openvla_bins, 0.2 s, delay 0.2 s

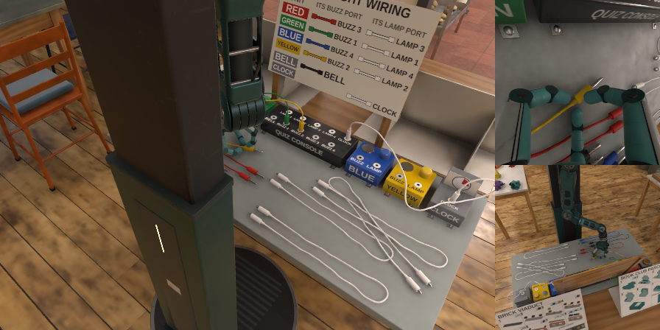R -7 -54 1156, 49 72 49, 14 49 -86, 23, tips 0 -20 137, 17 10 137, -17 10 136. Base. Camera 781, 1 -71 -70

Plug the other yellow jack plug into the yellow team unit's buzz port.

128 128 128 128 128 128 30 128 132 128 125 127 128 130 126 128 128 128 128
